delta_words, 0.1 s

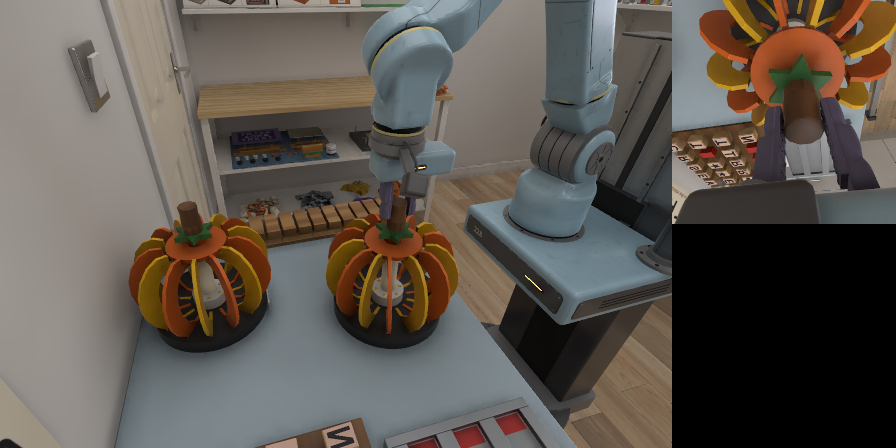R 76 264 428, -1 100 0, 95 1 30, 26. Camera 1311, 0 56 83, 100 -1 0

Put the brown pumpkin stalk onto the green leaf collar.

R left 1 away 8 cw 27 close 9
